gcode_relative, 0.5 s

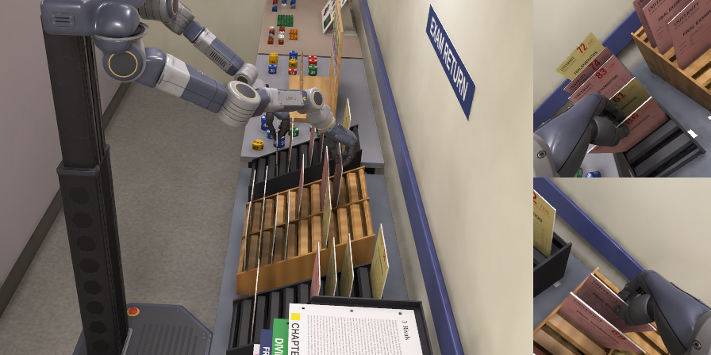R 642 94 1017, 0 1 -100, 99 14 0, 0, tips 16 39 124, 21 53 126, 4 52 124, -13 49 122, -28 50 109. L 441 387 933, 0 0 -100, -99 11 0, 0, tips 15 -41 124, 21 -56 125, 4 -54 125, -13 -51 122, -28 -52 109. Base. Camera 471 -1627 2014, -3 85 -53, 100 5 3

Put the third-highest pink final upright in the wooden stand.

T1 G91 G1 X0.0 Y0.0 Z0.0 A0.0 B0.0 C0.0 S2.4
T1 M100 (thumb) -0.8 -12.2 3.0
T1 M100 (index) 0.8 9.4 2.2
T1 M100 (middle) 0.0 3.5 0.2
T1 M100 (ring) -0.7 5.0 1.5
T1 M100 (little) -0.2 2.2 0.0
T2 G91 G1 X1.9 Y1.0 Z13.6 A-0.1 B0.1 C-1.1 S0.0
T2 M100 (thumb) 0.2 1.6 0.4
T2 M100 (middle) -0.2 1.5 -0.6
T2 M100 (ring) 0.8 2.5 -0.6
